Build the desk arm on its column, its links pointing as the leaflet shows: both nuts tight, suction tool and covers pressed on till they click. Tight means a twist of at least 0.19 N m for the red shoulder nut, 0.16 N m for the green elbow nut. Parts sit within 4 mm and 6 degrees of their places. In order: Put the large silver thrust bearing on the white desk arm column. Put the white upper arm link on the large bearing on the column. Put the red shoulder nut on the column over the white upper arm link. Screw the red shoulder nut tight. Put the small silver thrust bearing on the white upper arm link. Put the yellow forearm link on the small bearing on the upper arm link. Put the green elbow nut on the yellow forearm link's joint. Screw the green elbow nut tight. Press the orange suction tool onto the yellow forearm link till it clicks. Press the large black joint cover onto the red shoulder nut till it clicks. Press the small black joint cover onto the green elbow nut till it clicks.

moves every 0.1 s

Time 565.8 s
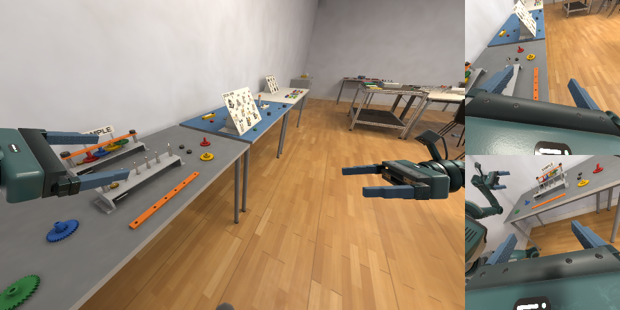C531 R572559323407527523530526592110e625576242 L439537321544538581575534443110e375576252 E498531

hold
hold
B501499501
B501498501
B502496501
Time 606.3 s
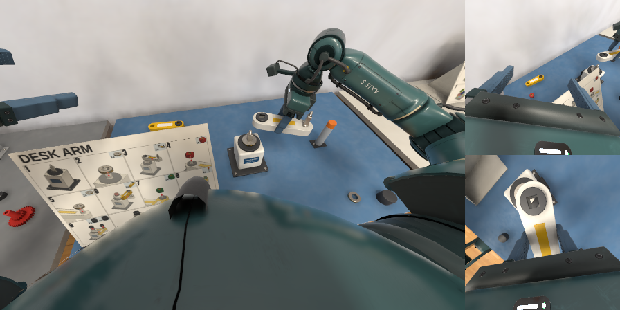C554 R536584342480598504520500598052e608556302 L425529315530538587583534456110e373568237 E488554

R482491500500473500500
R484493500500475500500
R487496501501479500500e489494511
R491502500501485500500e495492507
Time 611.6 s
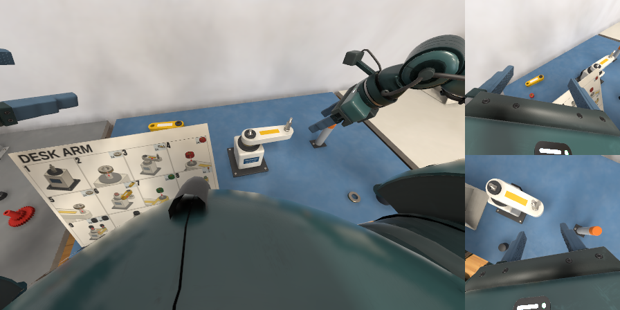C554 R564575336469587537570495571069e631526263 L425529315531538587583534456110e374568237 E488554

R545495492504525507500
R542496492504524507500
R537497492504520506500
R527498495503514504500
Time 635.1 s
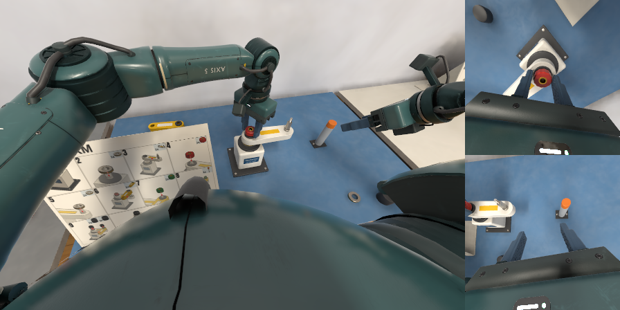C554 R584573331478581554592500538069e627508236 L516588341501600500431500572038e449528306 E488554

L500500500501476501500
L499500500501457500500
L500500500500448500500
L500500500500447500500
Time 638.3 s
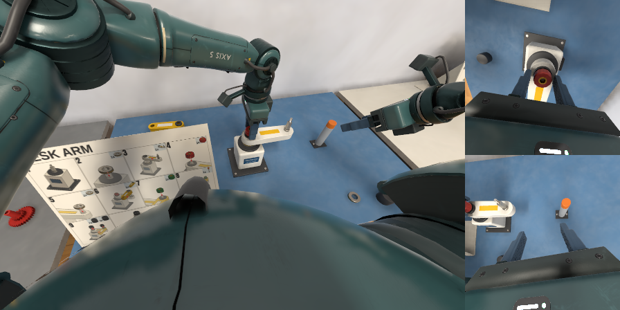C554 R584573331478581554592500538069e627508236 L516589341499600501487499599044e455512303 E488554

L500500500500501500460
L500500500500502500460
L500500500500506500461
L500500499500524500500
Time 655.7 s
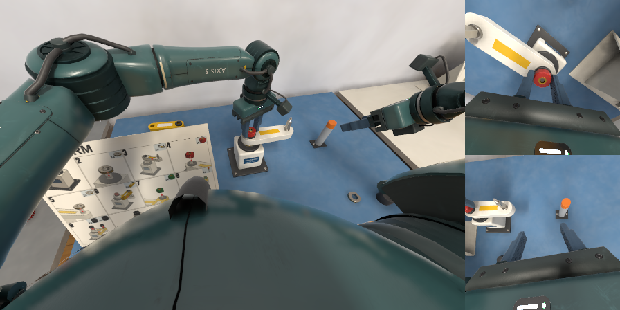C554 R584573331478581554592500538069e627508236 L516589341500600501417501445038e449527306 E488554

hold
hold
hold
hold
R506510496500501500495 L500487500500499500500
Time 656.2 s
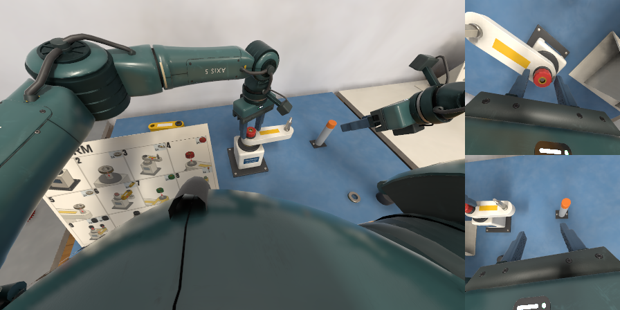C554 R584573331478581554592500538069e627508236 L516589341500600501417501444050e450527306 E488554

R513520492499502500500 L500473500500497499500
R519529487498504499500 L500463500500490496500
R523536484498505499500 L498461498500483493500
R523538479498505499500 L491465494500478492500
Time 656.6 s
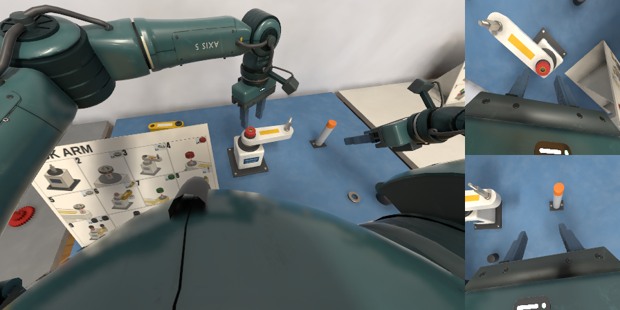C554 R590583327480582553594500534064e626506234 L516577341504600501424504436050e446520305 E488554

R522537476498505499500 L484472488500475491500
R520536473498505499500 L478477484500475490500
R519535471498505499500 L474480483500475490500
R517533468498505499500 L472482482500475491500
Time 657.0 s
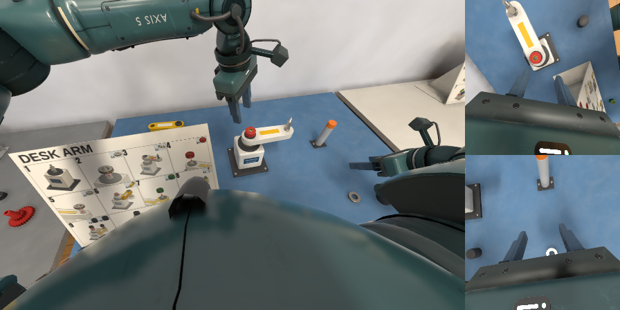C554 R599599316485584552596500527064e625505232 L508565336517598506453513413050e427514303 E488554

R516531466498505499500 L471482481500474491500
R513527468498504499500 L471482481500475490500
R510523471498503499500 L470483481499475490500
R507516479499503500500 L469483481499475491500
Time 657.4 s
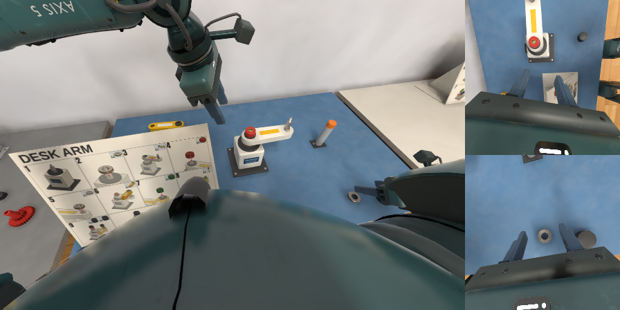C554 R606613300489585551598500520064e624511223 L494556327529594516497518402050e407511294 E488554

R505510486499502500500 L469483481500475491500e461491470
R502505493 L470482482500475490500e463491467
L469483482499475490500
L469483482499475491500
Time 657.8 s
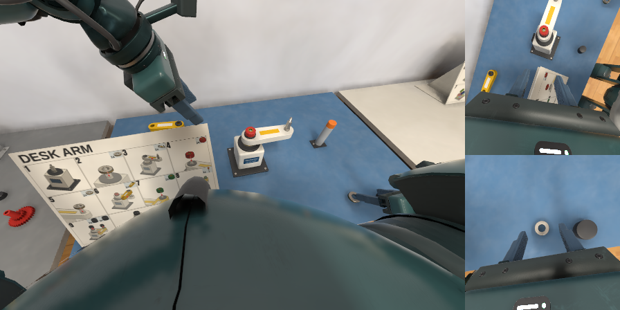C554 R607616297490586551598500519064e623512220 L480549319534590528536515408050e390508280 E488554

L469483482500475491500
L468482482500475491500
L468483482499475491500
L471485483499477492500
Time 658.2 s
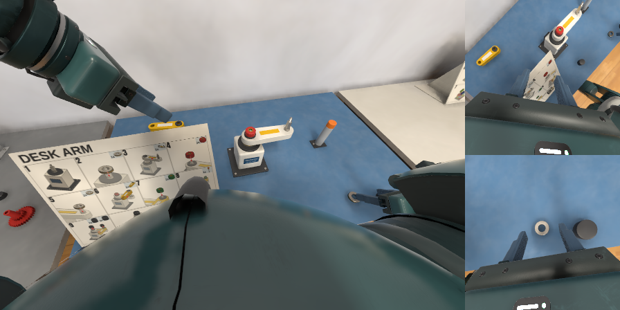C554 R607616297490586550598500519064e624512221 L467542312534585540566509425050e378508264 E488554

L475486486500480493500
L482490490500486495500
L488494493500491497500
L494497497
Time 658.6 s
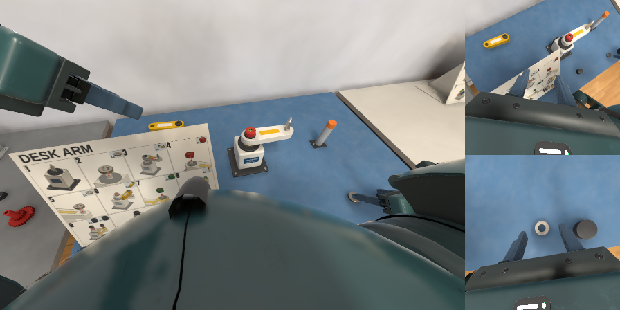C554 R607616297490586550598500519064e624512221 L457536306530582549584501446050e372510253 E488554

hold
L500500501500500500500
hold
R500501501 L500500500
R498509505
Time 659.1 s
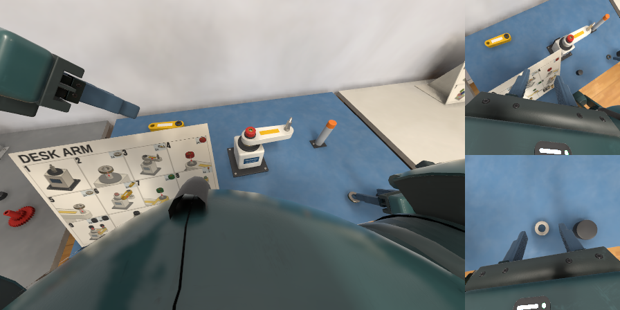C554 R607616297490586550598500519064e624512221 L457536306530582549585501447050e372510253 E488554

R495518509
R495522509
R497522506500501499486
R498518503
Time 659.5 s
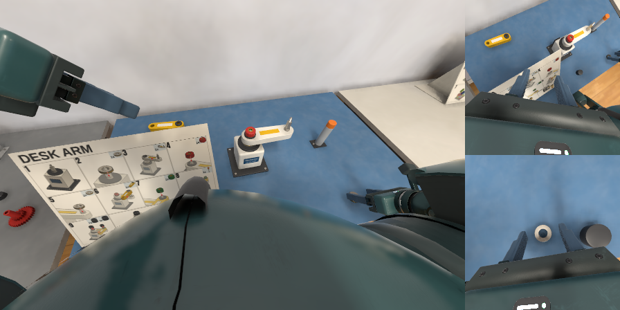C554 R605625300491586550598500518061e626525221 L457536306530582549585501447050e372510253 E488554

R499513501500500500500
R500507500
hold
hold
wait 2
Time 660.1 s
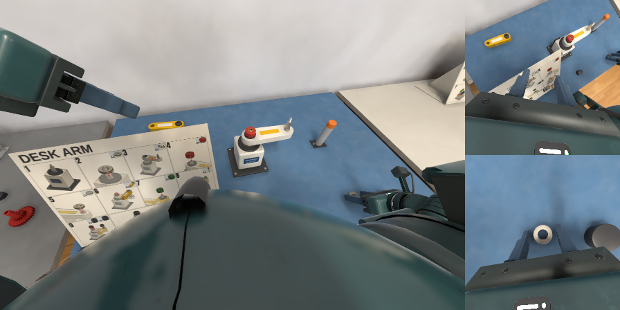C554 R605628301491586550598500519050e627529221 L457536306530582549585501447050e372510253 E488554

R500500500500500500483
hold
hold
hold
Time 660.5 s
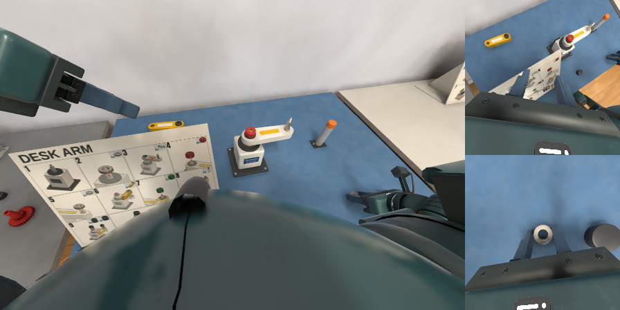C554 R605628301491586550598500519037e627529221 L457536306530582549585501447050e372510253 E488554

R500500500500500500493
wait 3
R500487500
R498475503
R492470514500498500500
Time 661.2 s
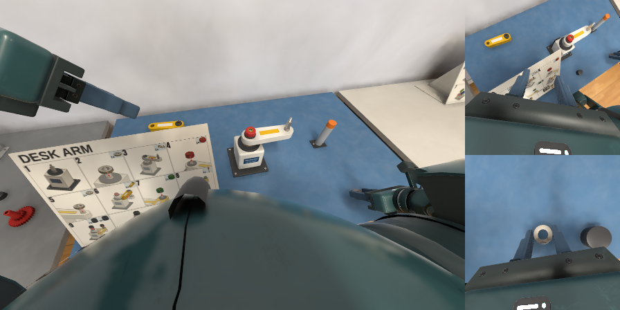C554 R604621302491586550598500519037e626524221 L457536306530582549585501447050e372510253 E488554

R488471528500495500500
R483476538500493501500
R480481544500493501500
R480483546501493500500
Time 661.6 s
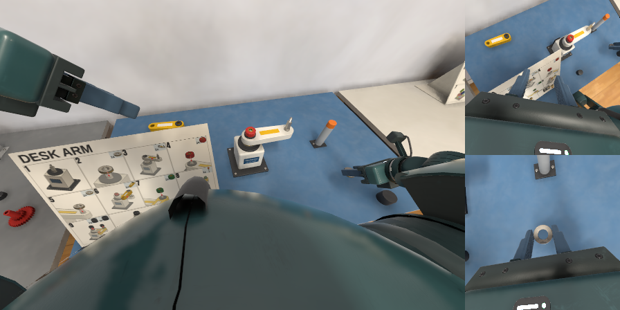C554 R597611319485586549596501528037e630520233 L457536306530582549585501447050e372510253 E488554

R480483546501493500500
R479482544501493500500
R477481542500492500500
R474478539500492501500
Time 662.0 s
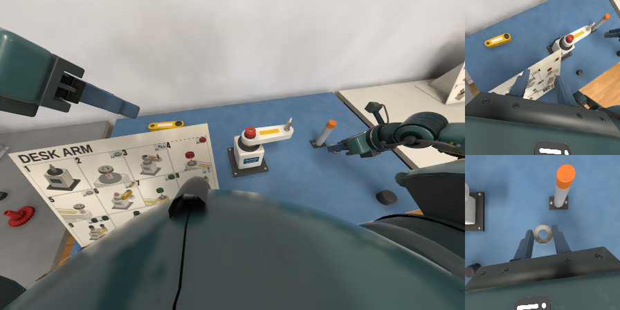C554 R589605335480586547593500538037e632526249 L457536306530582549585501447050e372510253 E488554

R470475535501492501500
R467473528501492500500
R464471521500491500500
R461468513500491500500
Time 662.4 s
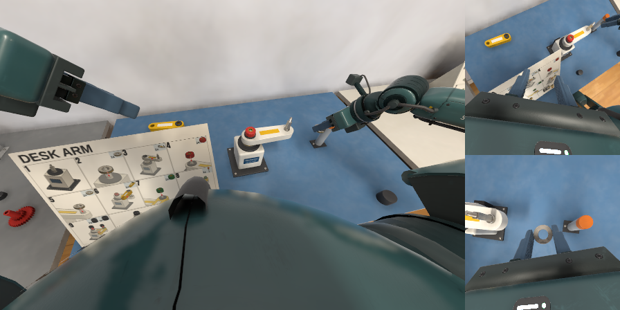C554 R575593348474586544587501550037e631532263 L457536306530582549585501447050e372510253 E488554

R460468505500492500500
R459468498500492501500
R459469495500493501500
R461473494500493500500
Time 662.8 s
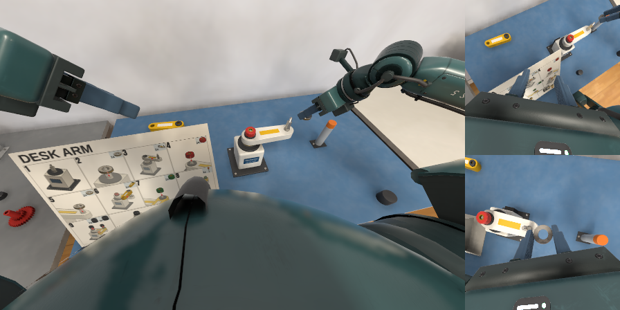C554 R555578349468586541580501561037e629534274 L457536306530582549585501447050e372510253 E488554

R465481494500494500500
R477493496500496501500
R489504498500498501500e498498507
R496506500
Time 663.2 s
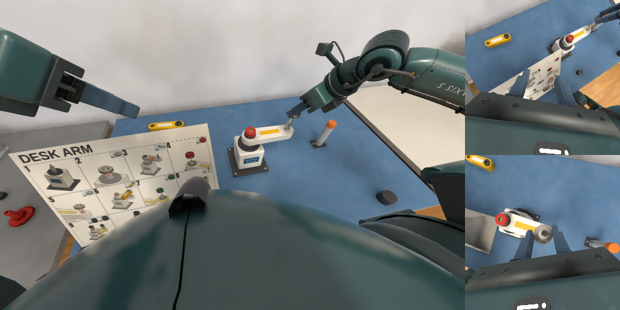C554 R547576347466586539576501565037e626535281 L457536306530582549585501447050e372510253 E488554

hold
hold
hold
R499503500
R499507500
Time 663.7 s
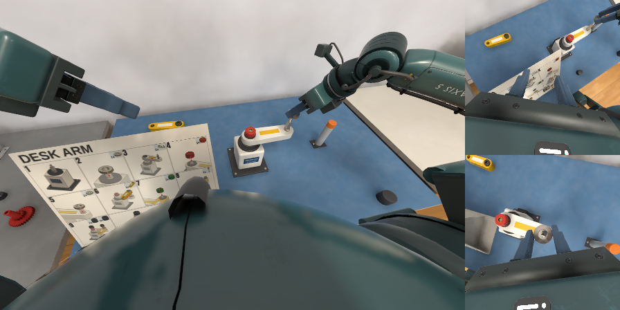C554 R546577348465585539576501565037e626535282 L457536306530582549585501447050e372510253 E488554

R499511500
R500513500499500500500
R500513500
R500514500
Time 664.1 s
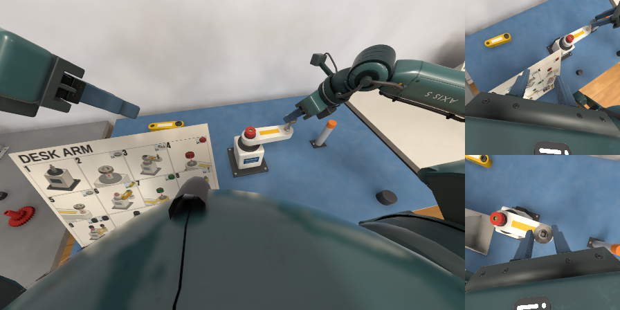C554 R546582347465586538576502565037e626536282 L457536306530582549585501447050e372510253 E488554

R500519500
R500522500
R500519500
R500514500
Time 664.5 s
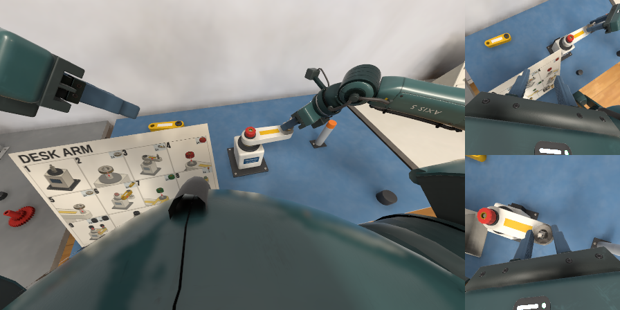C554 R546590347465586538576502565037e626537282 L457536306530582549585501447050e372510253 E488554

R500507500
R500502500
R500501500500500499500
hold
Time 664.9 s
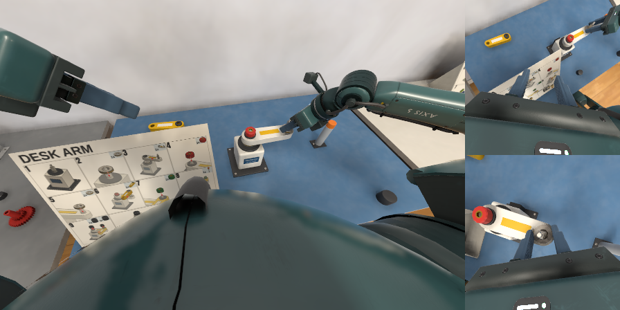C554 R546592347466586538576501565037e625538282 L457536306530582549585501447050e372510253 E488554

hold
R500501500500500500517
hold
hold
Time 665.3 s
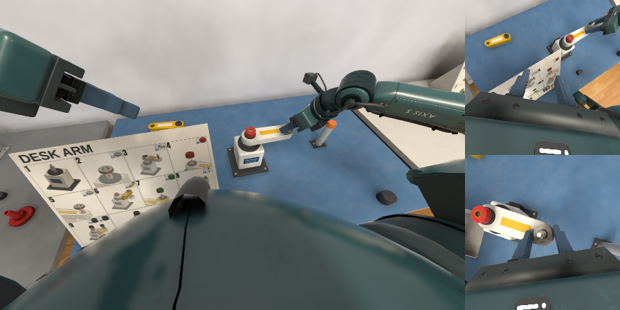C554 R546592347466586539576501565046e625538282 L457536306530582549585501447050e372510253 E488554

hold
hold
hold
hold
R500487500
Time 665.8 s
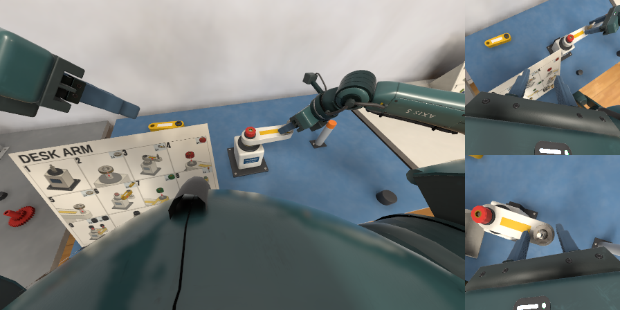C554 R546592347466586538576501565054e625538282 L457536306530582549585501447050e372510253 E488554

R500473500500501500517
R504462500499507500500
R510457499499514501500
R525462497499519500500
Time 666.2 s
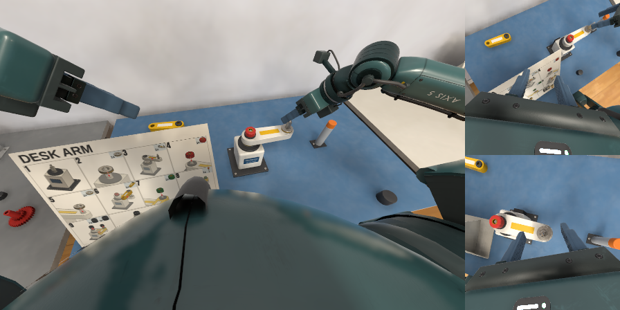C554 R548577347470586541583502556071e626535281 L457536306530582549585501447050e372510253 E488554

R540471495498522500500
R548479494498522500500
R551483494498521500500
R551485492498520500500
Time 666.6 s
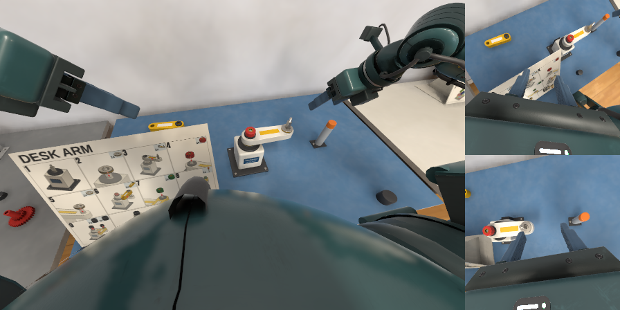C554 R565568345483587546595503531071e630532269 L457536306530582549585501447050e372510253 E488554

R551486490498520500500
R551487487498521500500e506498467
R550488484498521499500e504500468
R549489480498521499500e502500468
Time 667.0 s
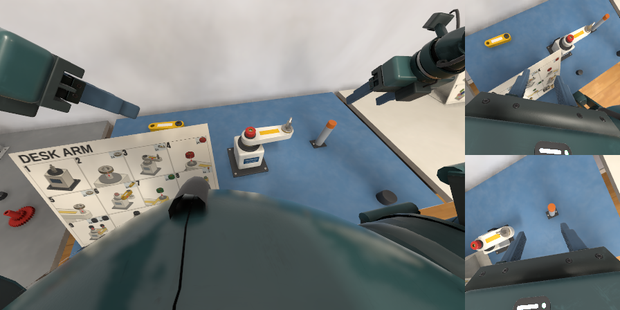C554 R590561339499588547600503496071e632530254 L457536306530582549585501447050e372510253 E488554

R548489478498521500500e500499469
R547489476499520500500e499502468
R546489474499520499500e497501471
R545490473498521499500
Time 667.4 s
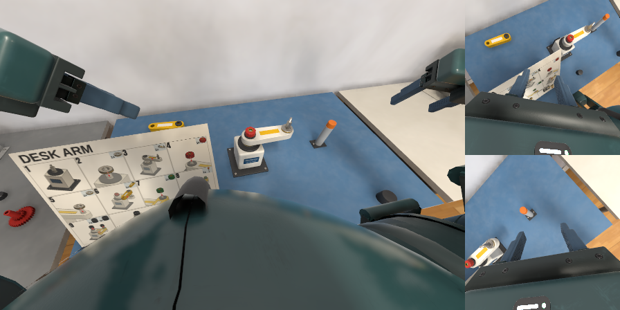C554 R608557330511589544595503469071e632531240 L457536306530582549585501447050e372510253 E488554

R545491471498521500500
R544491470498520500500
R543491469498520500500
R539492471498518500500e495501482
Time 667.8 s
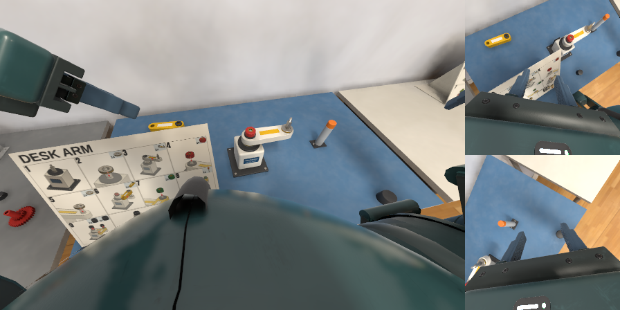C554 R627552317524590536581502441071e629530228 L457536306530582549585501447050e372510253 E488554

R533493475498515499500e495500484
R524495482499512499500e496498489 Le500499498
R515496488499508500500e498499494
R508498495e499498497
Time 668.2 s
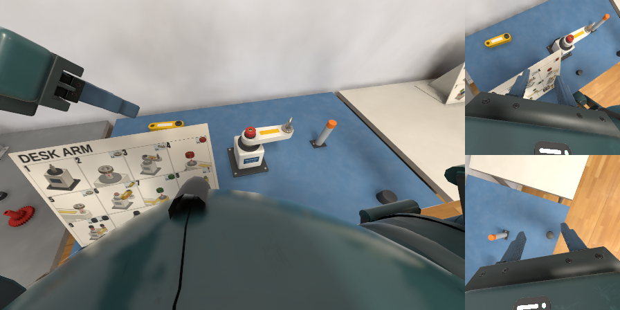C554 R641549307531591528566500425071e627530223 L457536306530582549585501447050e372509252 E488554

Re500501500
hold
hold
B499500501
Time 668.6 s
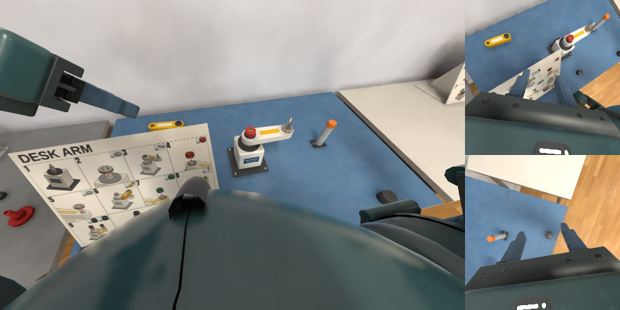C554 R641549306531591527566500424071e627530223 L457536306530582549585501447050e372509252 E488554

B493499509
B481498524
B467495541
R500499497 L500499497500500500500 B455493554
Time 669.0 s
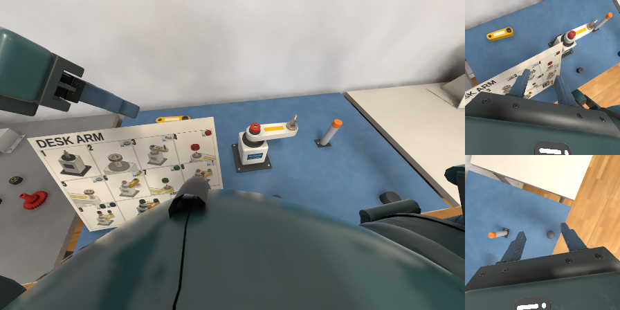C554 R641549306531591527566500425071e628530223 L457536306530582549585500447050e372509252 E488554

B448492563
B446492567
B447491566
B452492559
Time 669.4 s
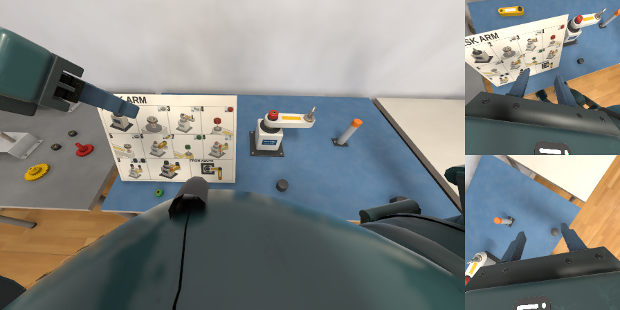C554 R641549306531591527566500424071e628530223 L457536306530582549585500447050e372509252 E488554

B461494548
B474496533
B488498517
B499500507
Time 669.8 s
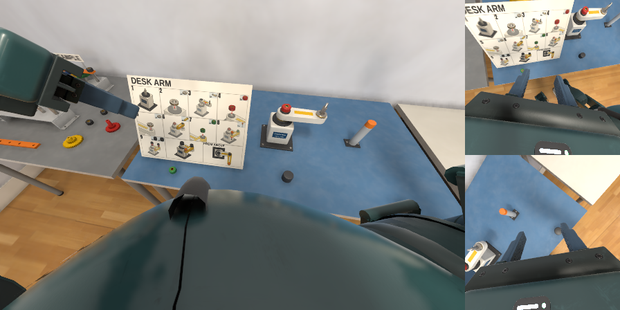C554 R641549306531591527566500424071e627530223 L457536306530582549585501447050e372509253 E488554

B503500508
B504499517
B505498528
B506497537
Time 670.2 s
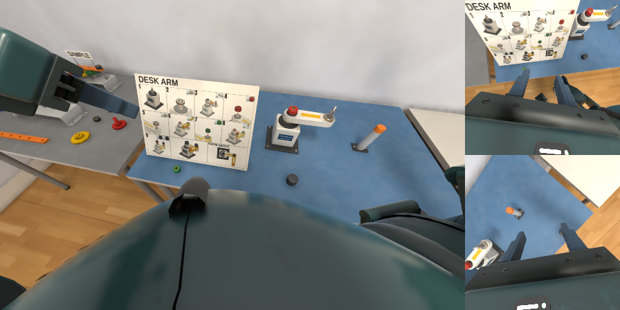C554 R641549306531591527566500425071e627530223 L457536306530582549585501447050e372509253 E488554

B508497545
B509497551
B510496558
B511496564
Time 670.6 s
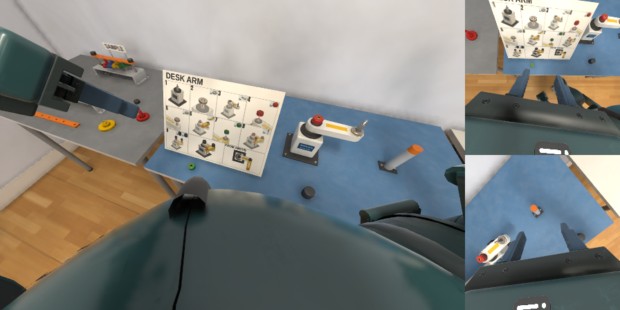C554 R641549306531591527566500425071e628530223 L457536306530582549585500447050e372509252 E488554

B513496570
B514496574
B514495578
B514495580
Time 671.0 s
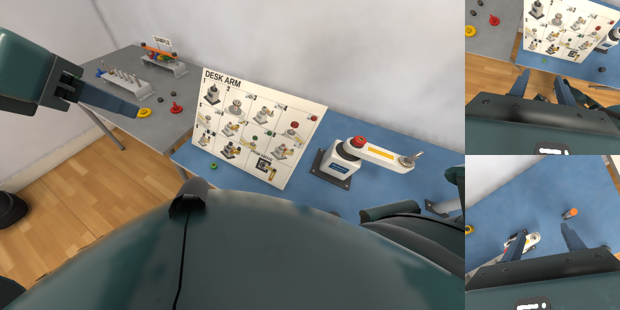C554 R641549306531591527566500425071e628530228 L457536306530582549585500447050e372509249 E488554

B515495581
B515495581
B515495581
B514495579
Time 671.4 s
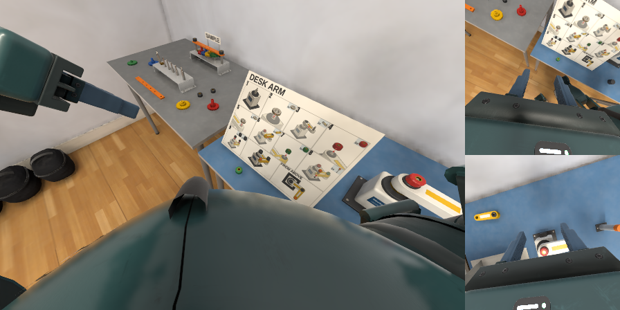C554 R641549306531591527566500425071e627530223 L457536306530582549585500447050e372509252 E488554

B514496576
B513496572
B513496569
B512496564
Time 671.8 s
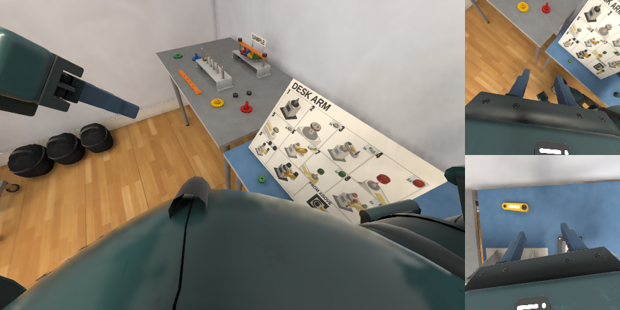C554 R641549306531591527566500424071e628530223 L457536306530582549585500447050e372509252 E488554

B510496558
B509496551
B508497543
B506498535
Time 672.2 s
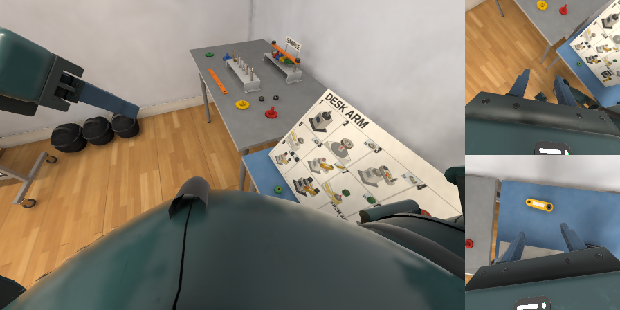C554 R641549306531591527566500424071e627530223 L457536306530582549585500447050e372509252 E488554

B505498527
B503499518
B502499509
hold
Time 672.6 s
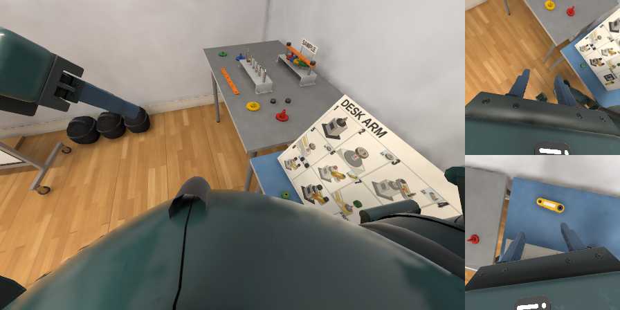C554 R641549306531591527566500424071e627530223 L457536306530582549585500447050e372509252 E488554

hold
hold
hold
R501501500500501500500
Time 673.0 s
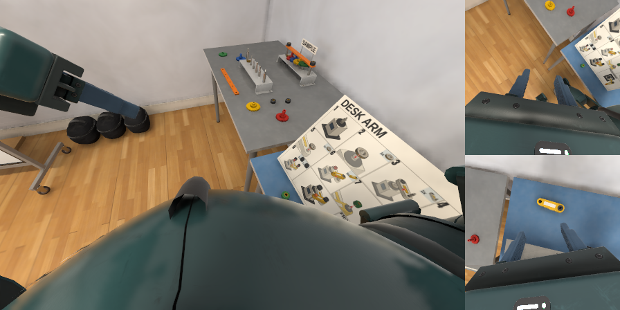C554 R641549306531591527566500425071e627530223 L457536306530582549585500447050e372509252 E488554

R504508502500507501500
R508517503500515501500
R512524505501522502500
R515529506501526502500
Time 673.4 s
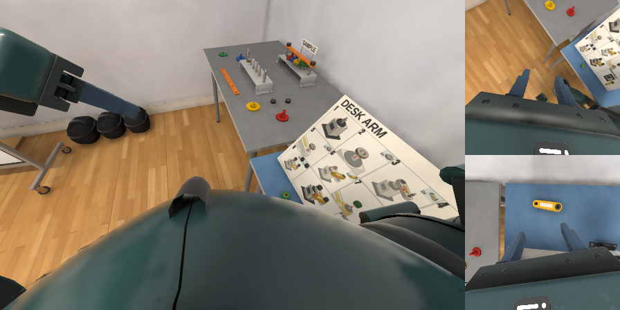C554 R644556308535591521549502413071e628529225 L457536306530582549585500447050e372509252 E488554

R516531506501528502500
R515531506501529502500e505500518
R514531506501528502500e505502519
R514531506501528502500e505504521
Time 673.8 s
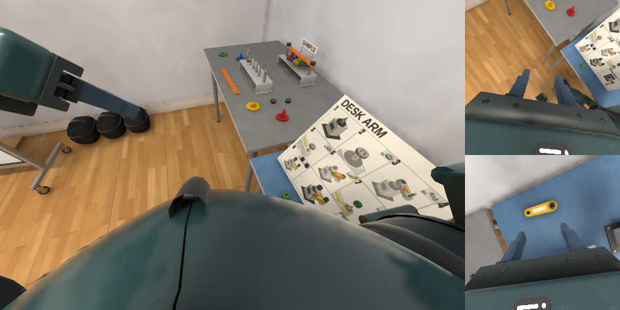C554 R650568310537592508513503401071e630528232 L457536306530582549585500447050e372509252 E488554

R514531505501528503500
R514531506501529503500
R513532506501528502500
R513532506501528502500
